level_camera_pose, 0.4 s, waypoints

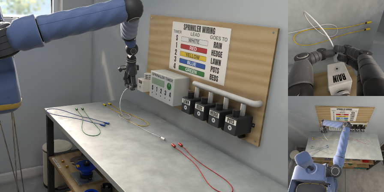R -55 518 1993, 1 97 23, -40 -21 89, 0, tips 0 -14 158, 15 2 159, -15 14 161. Base. Camera 1583, 2 27 96, 100 -6 0
R486630748501597523460479589000t500500500i500500500m500500500 B500500500

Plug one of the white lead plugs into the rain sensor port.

R487630749501597523460479589000t500518488i500488492m500482490
